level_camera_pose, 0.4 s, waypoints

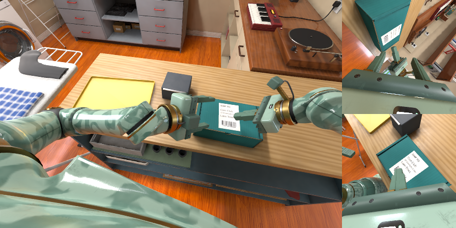R 226 413 272, -54 75 39, 58 0 81, 0. L 104 352 245, 80 43 42, 13 -80 58, 70. Base. Head 22 56. Camera 1383, 0 83 56, 100 0 0
R556603318446575539558500581000 L526588311580543542513420558070 B500500500 E500500

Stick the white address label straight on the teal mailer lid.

R577593315445575538557500582070
